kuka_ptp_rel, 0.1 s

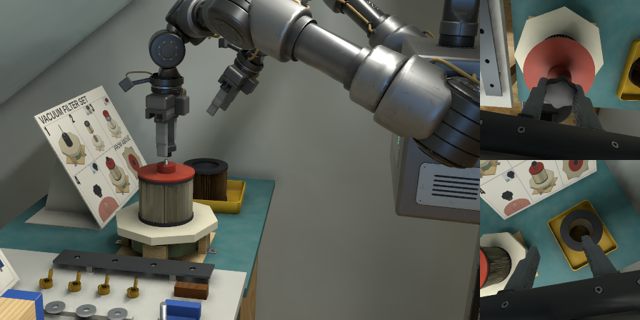R joints 131 31 -120 125 -71 -9 10, 546 -252 274, 54 -10 -84, -19 -98 0, 60. L joints 115 -13 -121 56 -73 40 154, 598 -13 230, 0 0 -100, -6 -100 0, 35. Torso joints 624. Base. Camera 207 1125 575, 19 -94 -29, -98 -21 4

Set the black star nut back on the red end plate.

R: PTP_REL {A1 0.01, A2 0.04, A3 0.01, A4 0.05, A5 -0.02, A6 -0.01, A7 0.01}
L: GRIP(25.5)
